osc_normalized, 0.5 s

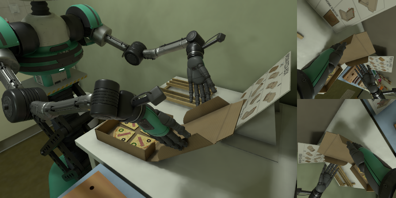R 680 -82 1029, 4 99 -10, 42 -11 -90, 31, tips 55 104 74, 26 144 97, 5 156 99, -18 146 96, -40 123 85. L 677 82 1029, 5 -99 -10, -43 -11 90, 32, tips 55 -104 74, 26 -144 96, 5 -157 97, -18 -146 96, -40 -123 85. Base. Camera 854 -483 1317, -47 73 -50, 85 52 -4

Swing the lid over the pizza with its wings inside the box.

[-0.076, -0.018, 0.126, 0.022, 0.260, 0.002, 0.41, 0.000, 0.000, 0.000, 0.000, 0.000, 0.000, 0.000, -0.014, 0.019, -0.001, -0.010, 0.013, 0.000, 0.000, 0.000, -0.076, 0.015, 0.125, -0.023, 0.259, -0.015, 0.45, 0.000, 0.000, 0.000, 0.004, 0.005, 0.010, -0.008, 0.013, 0.018, 0.000, 0.000, 0.000, 0.000, 0.000, 0.000, 0.000, 0.000, 0.000]
